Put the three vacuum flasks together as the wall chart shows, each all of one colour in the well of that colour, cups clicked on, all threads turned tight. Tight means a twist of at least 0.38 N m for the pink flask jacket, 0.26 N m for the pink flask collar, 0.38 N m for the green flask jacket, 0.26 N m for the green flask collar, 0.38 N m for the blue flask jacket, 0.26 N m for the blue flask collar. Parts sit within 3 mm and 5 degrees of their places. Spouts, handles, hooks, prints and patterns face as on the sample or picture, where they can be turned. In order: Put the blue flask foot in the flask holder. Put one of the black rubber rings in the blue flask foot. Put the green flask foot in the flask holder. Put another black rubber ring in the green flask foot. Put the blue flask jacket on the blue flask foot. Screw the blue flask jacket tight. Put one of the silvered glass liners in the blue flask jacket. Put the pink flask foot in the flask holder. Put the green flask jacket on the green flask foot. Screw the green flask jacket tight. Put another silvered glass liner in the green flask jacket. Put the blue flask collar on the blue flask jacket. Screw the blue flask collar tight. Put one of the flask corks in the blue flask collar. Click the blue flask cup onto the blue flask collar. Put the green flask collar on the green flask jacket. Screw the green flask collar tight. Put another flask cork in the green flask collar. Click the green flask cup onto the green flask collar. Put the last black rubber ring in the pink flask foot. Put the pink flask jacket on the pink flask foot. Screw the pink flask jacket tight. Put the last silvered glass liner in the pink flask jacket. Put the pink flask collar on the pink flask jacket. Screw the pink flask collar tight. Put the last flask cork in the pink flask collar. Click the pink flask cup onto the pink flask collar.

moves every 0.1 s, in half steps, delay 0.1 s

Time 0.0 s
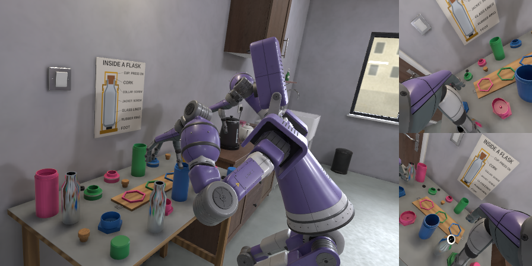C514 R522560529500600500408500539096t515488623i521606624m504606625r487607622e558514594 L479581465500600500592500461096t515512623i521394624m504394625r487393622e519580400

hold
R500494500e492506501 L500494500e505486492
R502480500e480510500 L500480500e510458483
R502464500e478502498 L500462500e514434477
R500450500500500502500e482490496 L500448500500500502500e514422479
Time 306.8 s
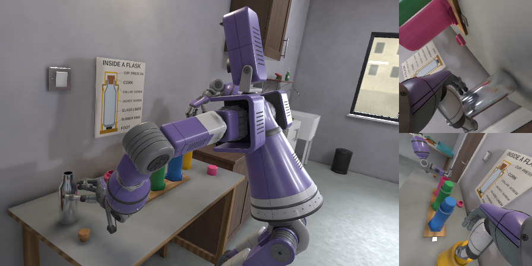C514 R503566591500600500410500456047t515516624i524578625m506578625r490541566e593542608 L407610450400501495505500400070t515497624i524412626m507412625r490458560e477545391

L530488501r500501505e522498482
L530486501r500501504e520496484
L532488501e518494486
L532488503
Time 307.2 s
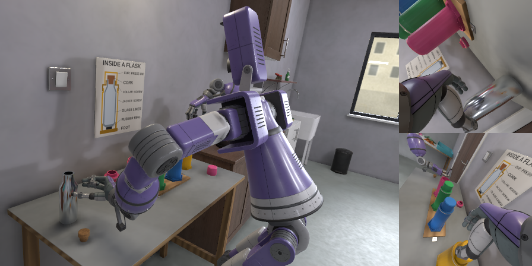C514 R503566591500600500410500456047t515516624i524578625m506578625r490541566e593542608 L414607450400501495505500400069t515495624i524411626m507411625r490459565e481544387

L530486501
L530488501
L522492500
hold
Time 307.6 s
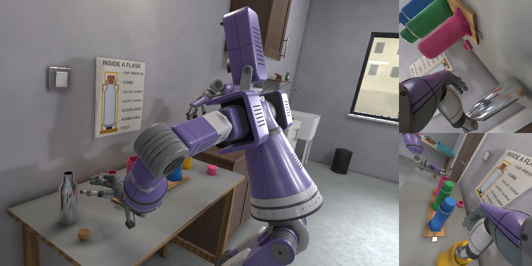C514 R503566591500600500410500456047t515516624i524578625m506578625r490541566e593542608 L420604450400501495505500400069t515495624i524411626m507411625r490459566e484543385

hold
hold
hold
L498494500501494488500t500494500i500504500m500506500
L498490502503488474500t500489500i500510500m500510500
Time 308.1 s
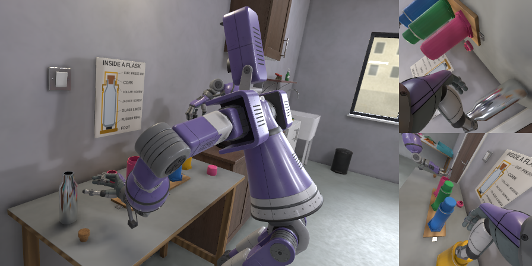C514 R503566591500600500410500456047t515516624i524578625m506578625r490541566e593542608 L421604450400502494506500400069t515495624i524411626m507412625r490459566e485542384

L500486502503486468500t500496500i499500500m500502500
L500484502505486468500t501489499i499504499m499505499r500500499
L496480504505486468500t500498500i500503500m500503500r500500501
L494480503505486468500t500498500i500504500m500504500
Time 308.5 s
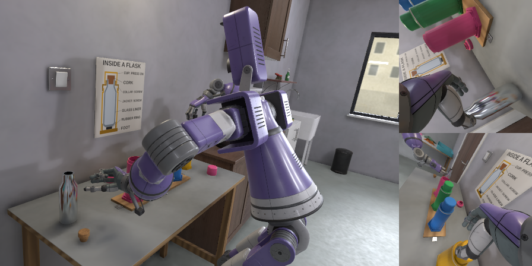C514 R503566591500600500410500456047t515516624i524578625m506578625r490541566e593542608 L420602450404525484516500401052t515485624i523417625m506419625r490459565e490538381

L492478501507484469500t500499500m500501500r500500501
L490478499509484469500t501489499i500505499m500505499r500500498
L488478499509486469500t500498500i500501500m500501500r500501500
L484476500509486469500t500503500i500501500m500499500
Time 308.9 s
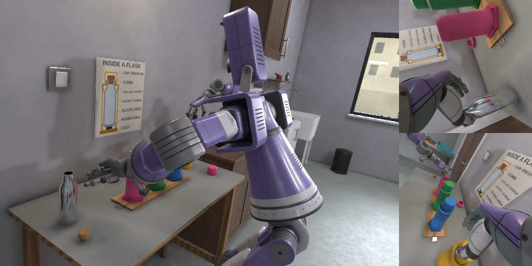C514 R503566591500600500410500456047t515516624i524578625m506578625r490541566e593542608 L419598450415547476527500404041t516479624i523422625m506423625r490459565e493536379

L480478500511484469500r500500501
L476480498511484469500
L474480497511486469500
L472482497513486469500
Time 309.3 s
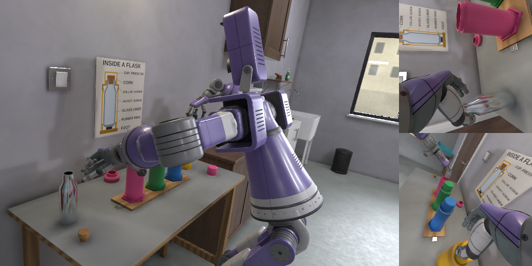C514 R503566591500600500410500456047t515516624i524578625m506578625r490541566e593542608 L415594450431567472538500407048t515484624i523421625m506421625r490460566e491535380

L470484497515484469500
L470484497515484469500
L472488497515484471500
L474490497515486473500
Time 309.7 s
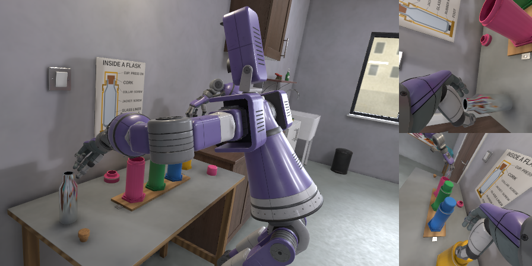C514 R503566591500600500410500456047t515516624i524578625m506578625r490541566e593542608 L409591449451583473548500412048t515485624i523421625m506421625r490460566e487536383

L476488498517486472500
L478488496519484472500
L478492496519484474500
L480494496519486476500
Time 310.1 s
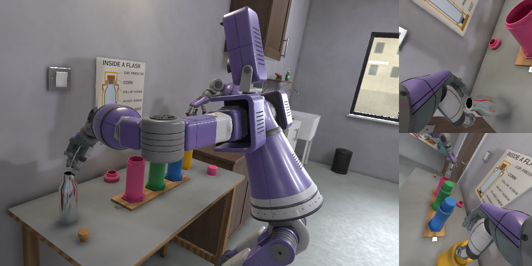C514 R503566591500600500410500456047t515516624i524578625m506578625r490541566e593542608 L405589449472594480557500418048t515485624i523421625m506421625r490460566e482536386

L482494496519486476500
L486494497521484476500
L488496497521484476500
L490496497520486478500
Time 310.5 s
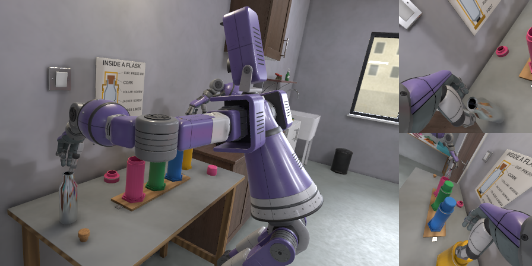C514 R503566591500600500410500456047t515516624i524578625m506578625r490541566e593542608 L402588449492599493566500425048t515485624i523421625m506421625r490460566e479537388

L494498497513492487500
hold
L500500500500500500500
hold
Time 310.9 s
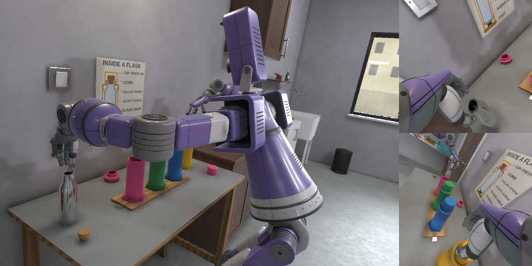C514 R503566591500600500410500456047t515516624i524578625m506578625r490541566e593542608 L401587448500600501570500428048t515485624i523421625m506421625r490460566e478537389

L500502500t500499500
L500514502i500501500m500501500
L502526504498500500500t500497500i500503500m500502500
L502534504i500501500m500501500
L502536502500502500500t500493500i500503500m500503500r500500498
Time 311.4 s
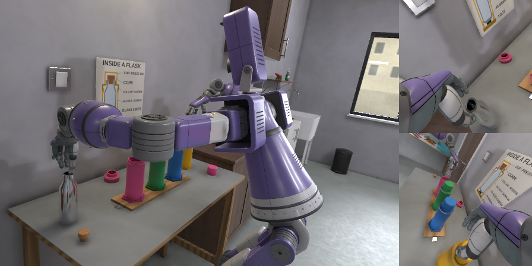C514 R503566591500600500410500456047t515516624i524578625m506578625r490541566e593542608 L401591449500600500570500428045t515483624i523423625m506422625r490460566e478538389

L500530500t500496500i500505500m500504500r501500500
L500520500t500497500m500504500r500500501
L500510500t500497500i500505500m500504500r500500501
Li500505500m500504500
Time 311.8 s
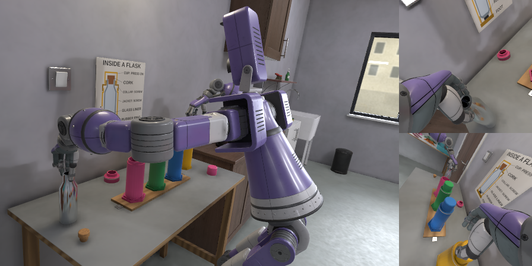C514 R503566590500600500410500456047t515516624i524578625m506578625r490541566e593542608 L401597449500600500569500428036t515478624i523428625m506426625r490460566e477539390

Lt500497500i500505500m500504500
Lt500501500i500501500m500504500
Lm500504500
Lm500504500
